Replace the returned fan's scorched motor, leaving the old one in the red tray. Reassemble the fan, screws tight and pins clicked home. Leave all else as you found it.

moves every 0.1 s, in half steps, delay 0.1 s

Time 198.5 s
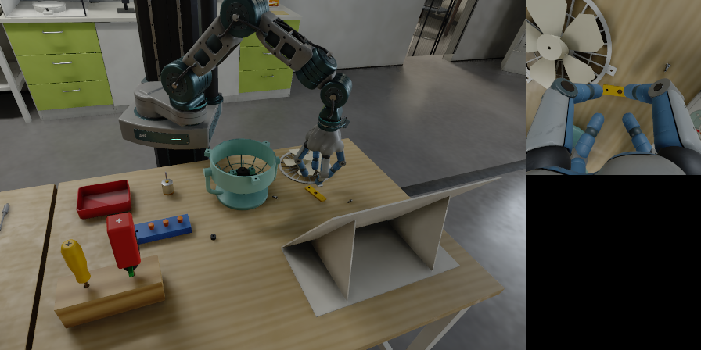C539 R553646435500600500499500400050t500465657i534500658m500534657r465500657e494546457

R500498492500510500500
R499500496
hold
hold
R502526500
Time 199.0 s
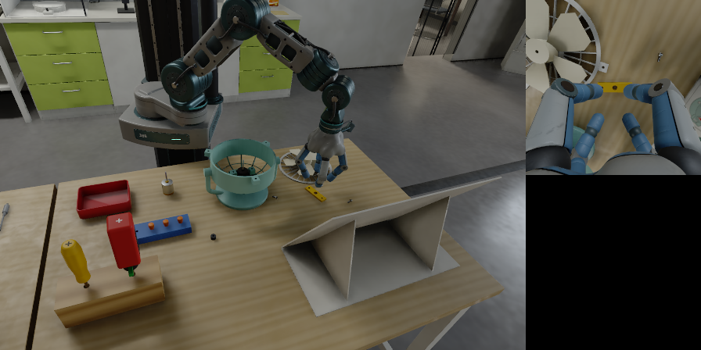C539 R553645432500600500490500401050t500465657i534500658m500534657r465500657e494547456

R506552499
R506564499500502500500
R504558499
R502542500
R500526500498500498500
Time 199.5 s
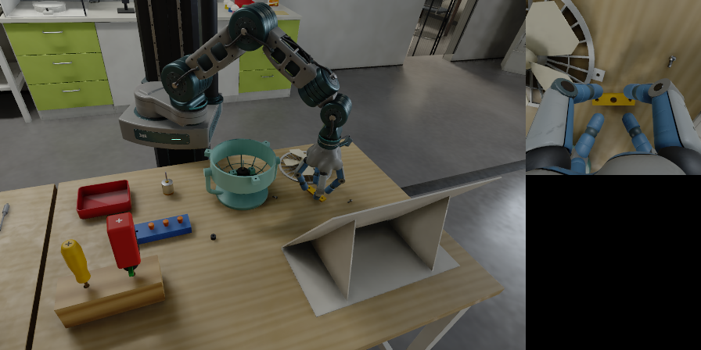C539 R554658432499600501489500401050t500465657i534500658m500534657r465500657e499552454

R500512500
R498504502
Ri501500500
hold
Rt500504500i496500500m500496500r504500500
hold
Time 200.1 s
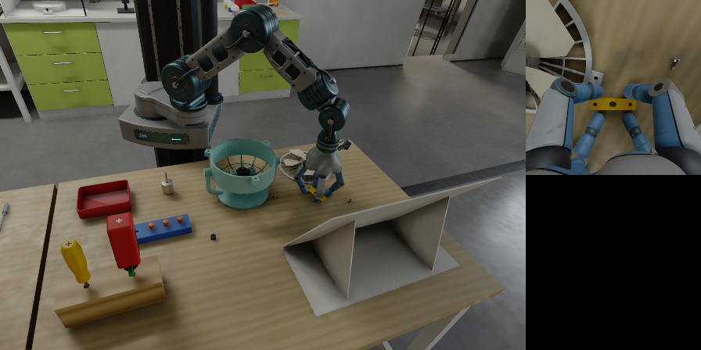C539 R554660432500600500489500401049t500466657i534500657m500534657r466500657e500553454

Ri496500500
Rt500504500i495500500m500496500r504500500
Rt500504500m500496500
Rt500504500i495500500m500496500r504500500
Rt500504500i495500500m500496500r504500500
